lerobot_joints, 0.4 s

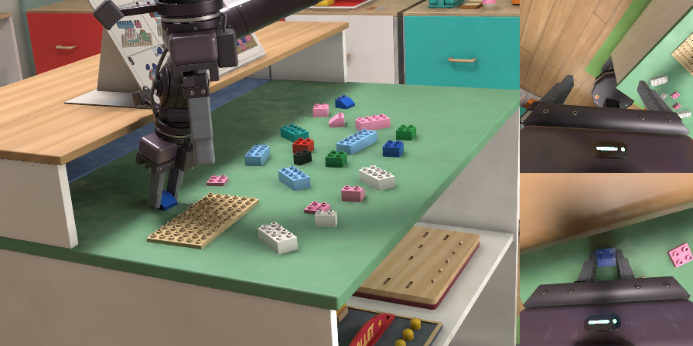R joints 74 -6 -106 17 -59 -7 145, 686 -121 19, 31 -16 -94, -47 -88 0, 31. L joints 126 46 -128 98 -77 22 151, 492 283 246, 0 0 -100, 26 -97 0, 110. Torso joints 716. Base. Camera 241 1167 519, 20 -92 -33, -98 -18 -8
{"right_j1.pos": 74.4, "right_j2.pos": -5.9, "right_j3.pos": -106.5, "right_j4.pos": 16.8, "right_j5.pos": -59.2, "right_j6.pos": -7.0, "right_j7.pos": 145.0, "right_grip.pos": 28, "left_j1.pos": 125.5, "left_j2.pos": 46.4, "left_j3.pos": -127.6, "left_j4.pos": 97.6, "left_j5.pos": -76.6, "left_j6.pos": 22.3, "left_j7.pos": 150.8, "left_grip.pos": 100, "t1.pos": 716.4, "forward.pos": 0.0, "left.pos": 0.0, "turn_left.pos": 0.0}

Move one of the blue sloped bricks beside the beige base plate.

{"right_j1.pos": 75.7, "right_j2.pos": -3.5, "right_j3.pos": -105.7, "right_j4.pos": 21.9, "right_j5.pos": -60.3, "right_j6.pos": -8.6, "right_j7.pos": 146.7, "right_grip.pos": 0, "left_j1.pos": 125.5, "left_j2.pos": 46.4, "left_j3.pos": -127.6, "left_j4.pos": 97.6, "left_j5.pos": -76.6, "left_j6.pos": 22.3, "left_j7.pos": 150.8, "left_grip.pos": 100, "t1.pos": 716.4, "forward.pos": -0.1, "left.pos": -0.2, "turn_left.pos": 0.0}
